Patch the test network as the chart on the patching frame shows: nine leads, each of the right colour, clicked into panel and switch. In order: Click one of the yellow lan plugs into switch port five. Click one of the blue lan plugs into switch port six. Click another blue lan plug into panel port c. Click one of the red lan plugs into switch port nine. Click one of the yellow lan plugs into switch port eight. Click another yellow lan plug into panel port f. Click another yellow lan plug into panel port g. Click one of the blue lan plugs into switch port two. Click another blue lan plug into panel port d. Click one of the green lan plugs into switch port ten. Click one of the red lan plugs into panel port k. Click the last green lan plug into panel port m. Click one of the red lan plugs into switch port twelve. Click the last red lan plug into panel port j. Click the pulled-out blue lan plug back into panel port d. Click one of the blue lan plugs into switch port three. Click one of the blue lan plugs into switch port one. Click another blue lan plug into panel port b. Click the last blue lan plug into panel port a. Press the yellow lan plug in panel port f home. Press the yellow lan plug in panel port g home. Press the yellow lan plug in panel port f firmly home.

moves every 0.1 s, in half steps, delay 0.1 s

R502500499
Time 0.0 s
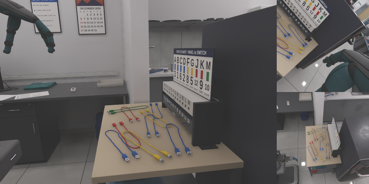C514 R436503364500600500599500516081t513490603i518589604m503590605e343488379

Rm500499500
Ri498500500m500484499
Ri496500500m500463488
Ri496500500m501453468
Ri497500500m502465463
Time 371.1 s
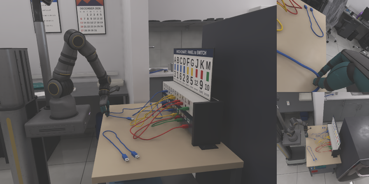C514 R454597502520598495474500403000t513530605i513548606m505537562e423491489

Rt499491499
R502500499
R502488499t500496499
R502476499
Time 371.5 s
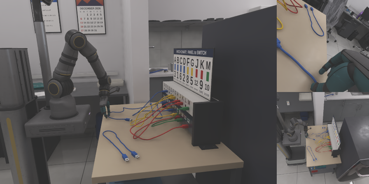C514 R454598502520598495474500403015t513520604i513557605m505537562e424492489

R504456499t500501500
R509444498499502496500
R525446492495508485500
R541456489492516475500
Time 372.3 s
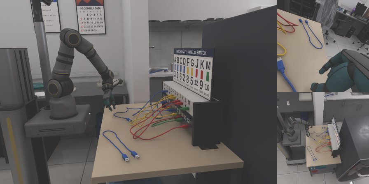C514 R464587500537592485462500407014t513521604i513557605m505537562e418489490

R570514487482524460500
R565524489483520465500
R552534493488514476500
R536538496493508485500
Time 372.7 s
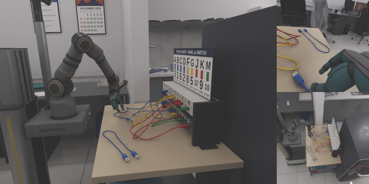C514 R476589497552580471451500413014t513521604i513557605m505537562e431495490

R523534499496504493500
R513528500
R507518499
hold
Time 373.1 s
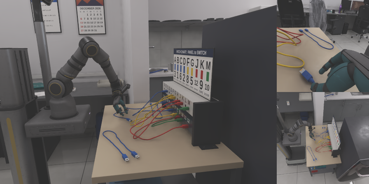C514 R479594497554577467448500414014t513521604i513557605m505537562e439501491

hold
hold
hold
R506500492500510500500
R514502485500522500500
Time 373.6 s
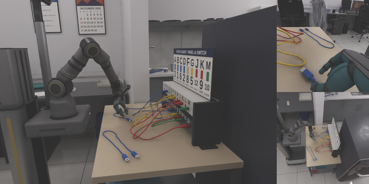C514 R480595497555577467448500414014t513521604i513557605m505537562e440502491

R524504476500542500500
R532506470500554500500
R531514468500554500500
R525520473500542500500
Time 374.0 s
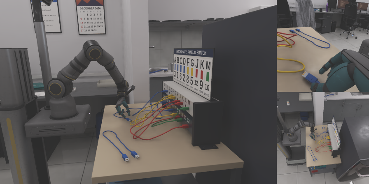C514 R483596493546577456431500428014t513521604i513557605m505537562e444505490

R514524483500526500500
R508522491e520526493
hold
R502508499
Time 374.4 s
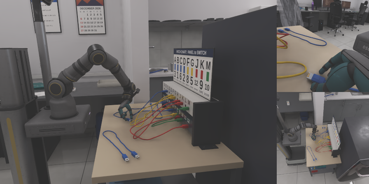C514 R485599490539577449421500439014t513521604i513557605m505537562e449511490

hold
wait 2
Rt500501501i500497500
Rt500504501i500495500
R499498498t500504500i500495500
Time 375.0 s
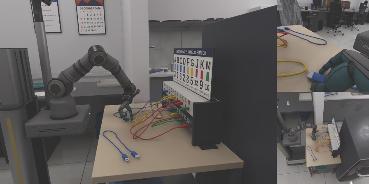C514 R485600490539577449421500439013t513521604i513557605m505537562e449512489

Rt500506500i501494500
Rt500506500i501494500
Ri501494500
Rt500503499i500496499
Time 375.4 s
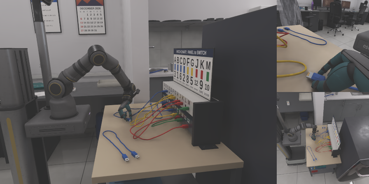C514 R485600490539577449421500439005t513526605i513551606m505537562e449512489

Rt500507497i501492497m500500498
Rt501511496i502489495m500500497
hold
Rt501512496i502489496m500500497
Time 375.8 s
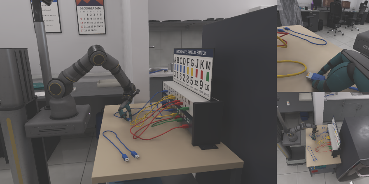C514 R485600490539577449421500439004t513527604i513549605m505537561e449512489

Rt501512497
Rm500500497
hold
hold
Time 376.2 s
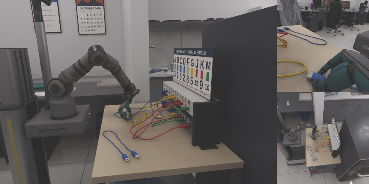C514 R485600490539577449421500439004t513527604i514550605m505537558e449512489

R499480498t501513496i502486495m500500498
R502458499t501514495i502484494m500500498
R511426501500490500500m500500498
R525404505500478500500t501515495m500500498
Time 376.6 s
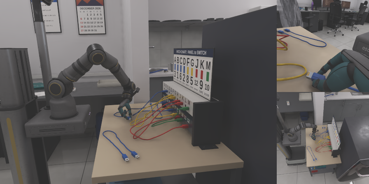C514 R485596490539577449421500439003t513528604i513550605m505537555e448510489

R545396509500460500500m500501498
R560400512501446502500
R570410514501438502500
R576418514501434502500
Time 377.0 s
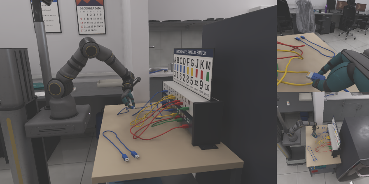C514 R494579492550578462439500421004t513528604i513549605m505538553e438500488

R581424517500432500500
R585428519498430501500
R592434524498430501500
R599442529500432503500
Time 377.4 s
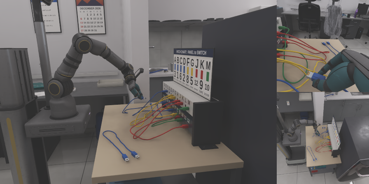C514 R505569495559578480467500406004t513528604i513549605m505538553e432496487

R607456529501434502500
R611470531500440500500
R603492525500454500500e540526482
R591512520502470499500
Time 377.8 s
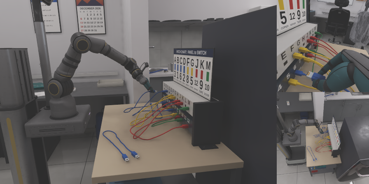C514 R522562501561579501501500400004t513528604i513549605m505538553e431495486

R569524512502484499500
R548526506
R527520503
hold
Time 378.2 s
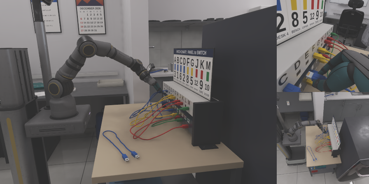C514 R532565503561579507511500401004t513528604i513550605m505538553e438501484

hold
hold
hold
hold
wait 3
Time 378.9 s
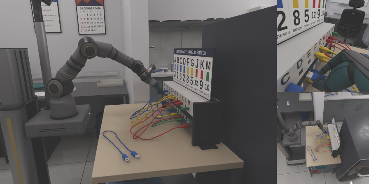C514 R533566503561579507511500401004t513528604i513550605m505538553e440502484

R504498499503500500500
R507498499508500501500
R510498499513500500500
R510500499514500501500
R511500498517500501500
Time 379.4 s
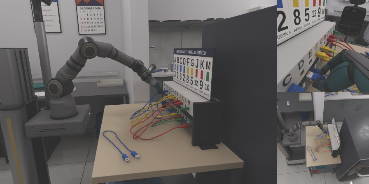C514 R535566503561578511511505401004t513528604i513550605m505538553e440502483

R511500498517500501500
R511500498
R511500498
R511500501503500500500
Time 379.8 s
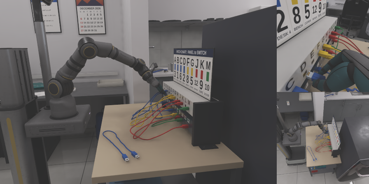C514 R536566503561578516511512401004t513528604i513550605m505538553e440502482

R514500501
R511500501503502500500
R508500501504504502500
R507498502506506500500
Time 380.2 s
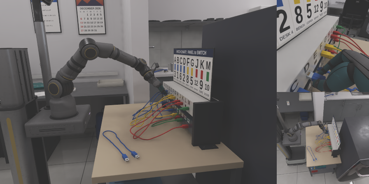C514 R538567504560578517511513401004t512528604i513550605m505538553e441504482

R508498503507508502500
R508500503507508502500
R510500502507508502500
R511500504t504514495
